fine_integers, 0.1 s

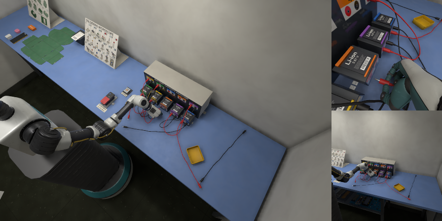R 601 -302 25, 40 22 -89, -3 -97 -26, 1, tips 18 35 106, 19 56 108, 7 45 62, -10 44 55, -22 42 51. Base. Camera 139 -772 1207, 37 31 -87, 61 -79 -3
60094,-30189,2523,-28316,1244,-5812,136,1809,3452,10586,1917,5649,10782,655,4526,6189,-993,4369,5536,-2174,4183,5063,0,0,0

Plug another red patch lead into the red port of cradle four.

60108,-30209,2538,-28314,1249,-5820,0,1889,4214,10194,2039,4839,10342,654,4527,6292,-1018,4320,5584,-2133,4182,5071,1,-6,1
